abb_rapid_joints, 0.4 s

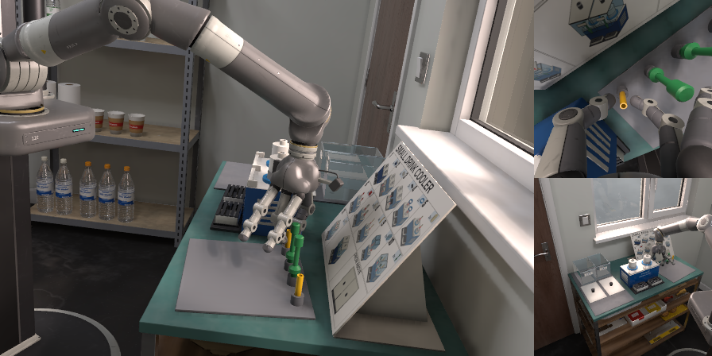R joints 4 61 35 68 -58 75 113, 725 168 58, -1 -5 -100, -16 -99 5, 24, tips 0 -25 176, 30 123 158, 0 22 178, -30 125 156. Torso joints 730. Base. Camera 1107 -781 507, -41 86 -31, 88 46 11
MoveAbsJ [3.7,60.9,35.2,68.0,-58.2,74.5,113.1], vmax, fine, tool0;
g_MoveTo 24.1;
Set_thumb [0.0,-25.0,175.6];
Set_index [30.3,123.1,158.4];
Set_middle [0.0,22.5,178.1];
Set_ring [-30.3,125.1,156.4];
Set_torso [729.6];
Set_base [0.0,0.0,0.0];

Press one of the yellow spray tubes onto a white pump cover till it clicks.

MoveAbsJ [3.8,60.9,35.2,68.0,-58.1,74.5,113.2], vmax, fine, tool0;
g_MoveTo 11.1;
Set_thumb [0.0,-18.5,175.6];
Set_index [30.3,124.7,156.8];
Set_middle [0.0,14.7,178.2];
Set_ring [-30.3,125.2,156.3];
